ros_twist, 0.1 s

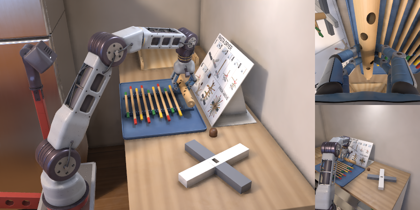R 842 384 71, 0 22 -97, -100 0 0, 26, tips 18 -20 146, 18 22 146, -18 22 146, -18 -21 146. Camera 568 -958 722, 10 87 -48, 99 -13 -4

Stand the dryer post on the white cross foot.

twist: {linear: {x: -0.002, y: -0.001, z: 0.048}, angular: {x: 0.00, y: 0.00, z: 0.00}}
gripper: {position: 0.011}
thumb: {thumb_x: 0.000, thumb_y: 0.000, thumb_z: 0.000}
index: {index_x: 0.000, index_y: 0.000, index_z: 0.000}
middle: {middle_x: 0.000, middle_y: 0.000, middle_z: 0.000}
ring: {ring_x: 0.000, ring_y: 0.000, ring_z: 0.000}
